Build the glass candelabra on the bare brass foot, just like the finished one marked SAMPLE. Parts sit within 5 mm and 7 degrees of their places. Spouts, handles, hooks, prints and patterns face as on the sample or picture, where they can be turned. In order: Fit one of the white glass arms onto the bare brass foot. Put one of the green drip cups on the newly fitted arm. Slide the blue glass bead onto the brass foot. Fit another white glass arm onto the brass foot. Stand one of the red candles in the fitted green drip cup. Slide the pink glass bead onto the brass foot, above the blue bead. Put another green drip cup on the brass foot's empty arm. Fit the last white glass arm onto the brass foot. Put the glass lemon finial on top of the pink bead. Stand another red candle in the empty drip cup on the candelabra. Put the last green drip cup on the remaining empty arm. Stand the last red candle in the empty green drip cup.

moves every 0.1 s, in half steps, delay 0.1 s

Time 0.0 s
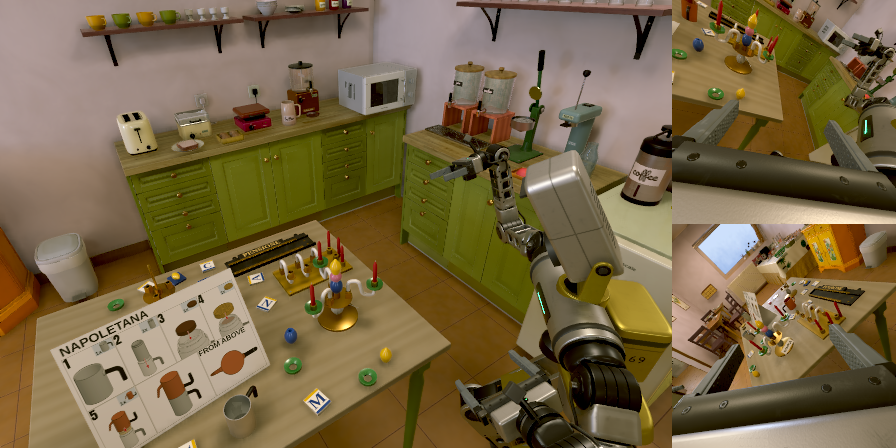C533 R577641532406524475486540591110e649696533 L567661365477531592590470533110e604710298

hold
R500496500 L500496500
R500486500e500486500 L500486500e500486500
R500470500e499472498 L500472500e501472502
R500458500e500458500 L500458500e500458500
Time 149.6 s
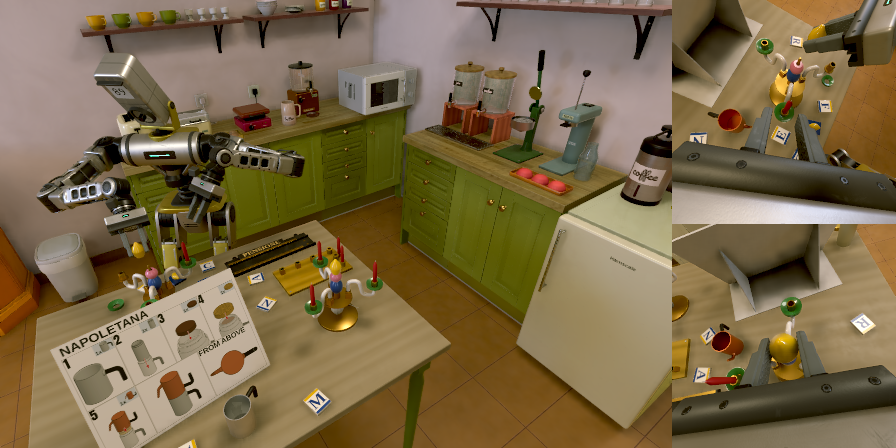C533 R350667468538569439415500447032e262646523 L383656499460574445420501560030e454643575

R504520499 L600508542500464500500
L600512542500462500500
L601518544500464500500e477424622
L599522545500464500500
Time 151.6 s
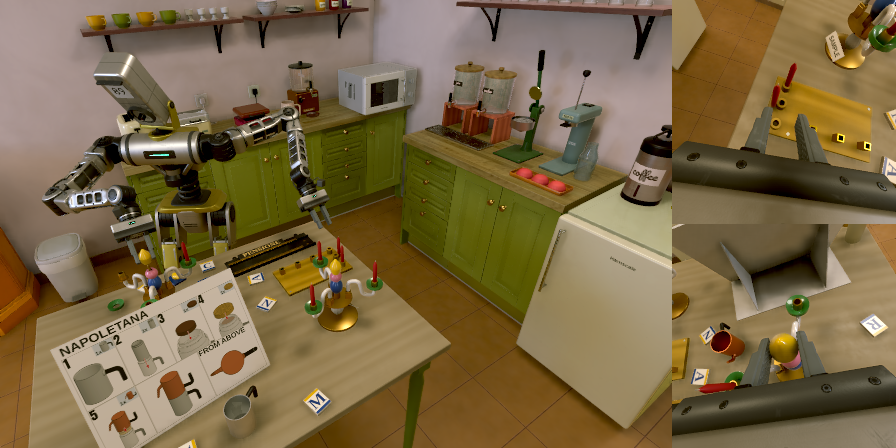C533 R352671468539569439416500446032e263648523 L484696544544572446422500437030e445623636

L511518493
hold
hold
hold
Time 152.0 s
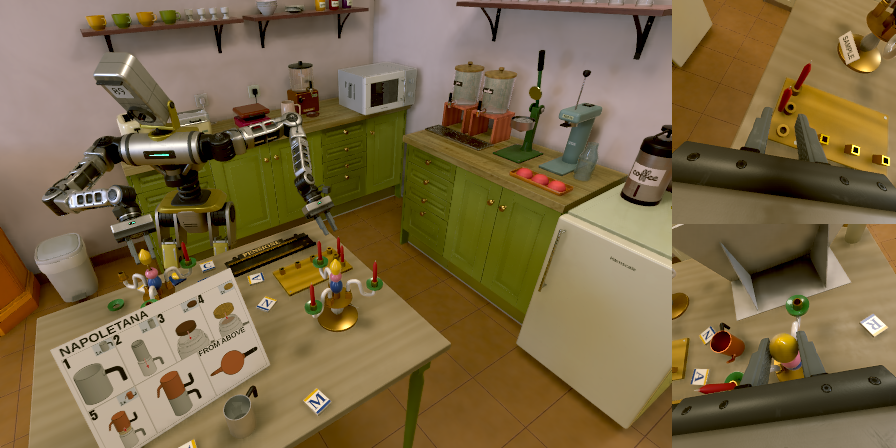C533 R352671468539569439416500446032e263648523 L487701543545572447424500435030e447627633

hold
R502504500
R502510500
R500514498
R500514498
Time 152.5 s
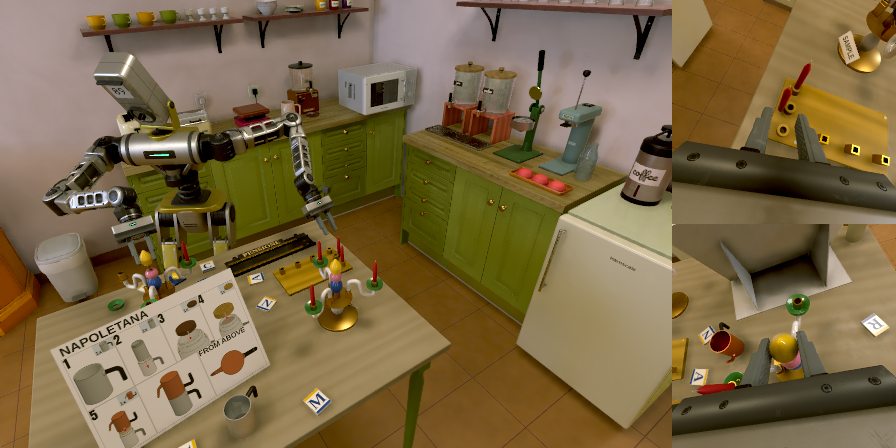C533 R352673468539569439416500446032e264649523 L487701543545572447424500435030e447627633

R500512500
R500512502
R500514500
R500514500
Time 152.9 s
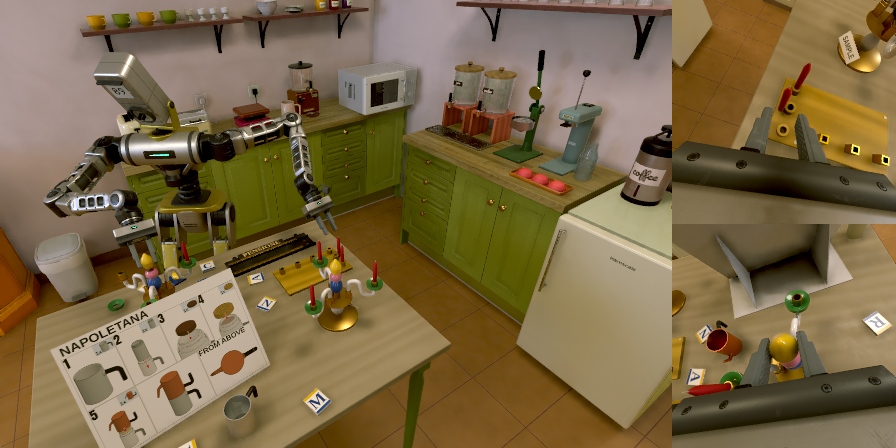C533 R352676468539569439416500446032e263651524 L487701543545572447424500435030e447627633

R500514500
R500512500
hold
R500502500
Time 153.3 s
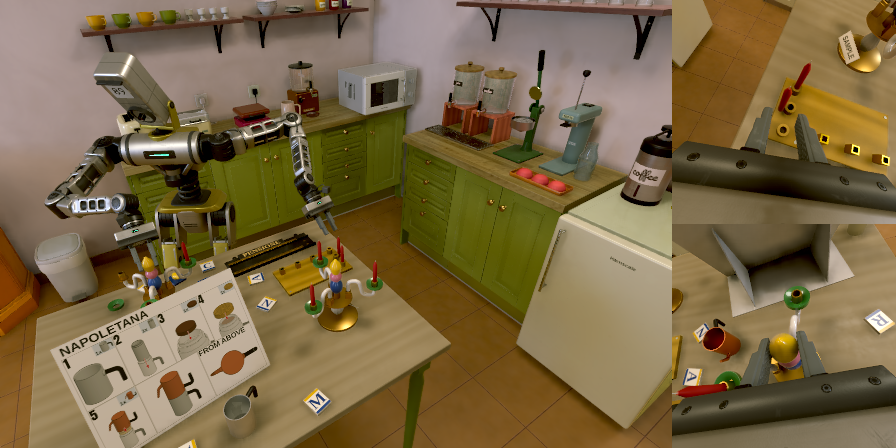C533 R352679467539569439416500446032e263652524 L487701543545572447424500435030e447627633

hold
hold
R500502500500500502521
hold
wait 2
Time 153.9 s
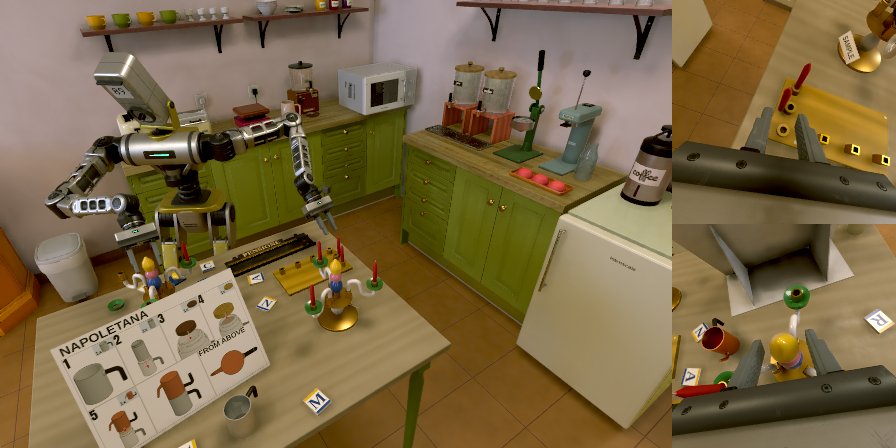C533 R352679467539569439416500446053e263652524 L487701543545572447424500435030e447627633

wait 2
R494486510 L504508493
R486472520 L511518485
R473456535 L519530477
R459448546502500500515 L524536472
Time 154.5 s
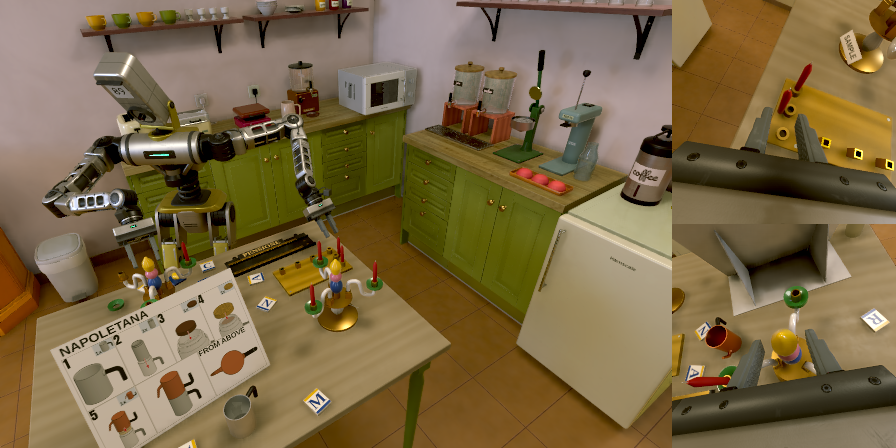C533 R350675471539569439416500446053e262651524 L489704541545572447424500435030e448628631

R439462547 L522536470
R420488543 L521532475
R409518533 L516526480
R407540526502500501500 L513520485
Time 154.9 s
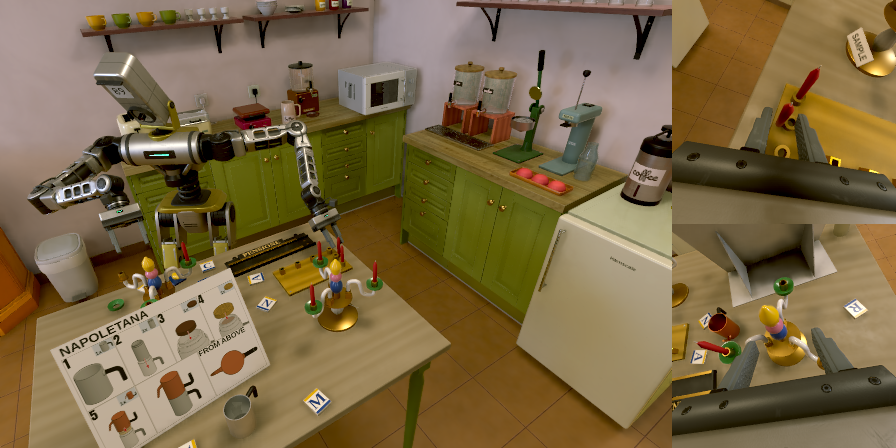C533 R336669480539569439416500446068e248649527 L494711535545572447424500435030e452632623

R411556523 L510514489
R415564522502500501500e419518556 L506510492500500500470
R423570520502500501500
R426576517502500501500
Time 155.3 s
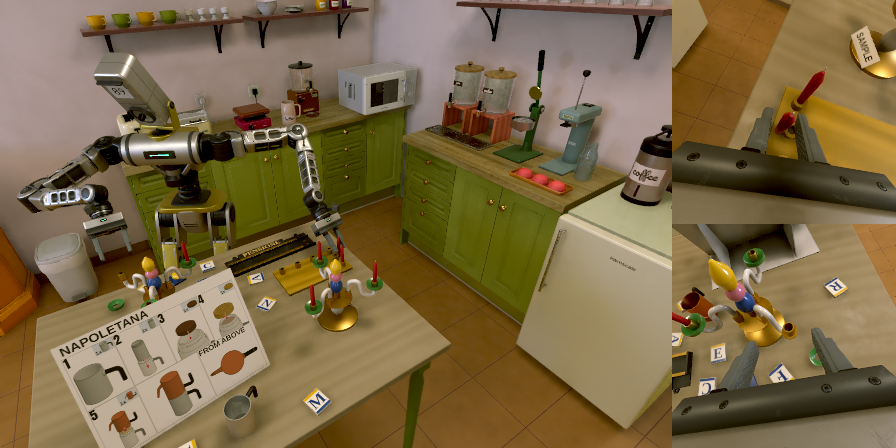C533 R317681485539570440416500446068e229654537 L495714532545572447424500435014e454634619

R430580516502500501500 L500500500
R436582515502500501500
R448584508
R463582498
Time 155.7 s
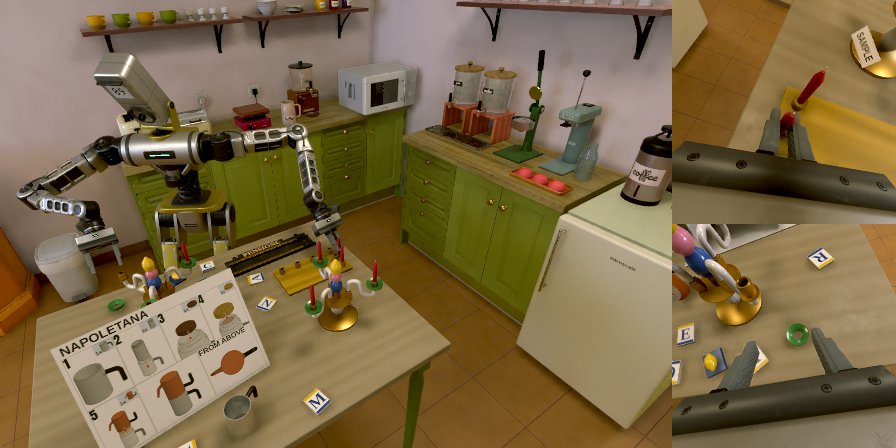C533 R302698489538572441416500446068e217658551 L495714532545572447424500435011e454634619

R483566490500500502500
R497544488
R504520491
hold
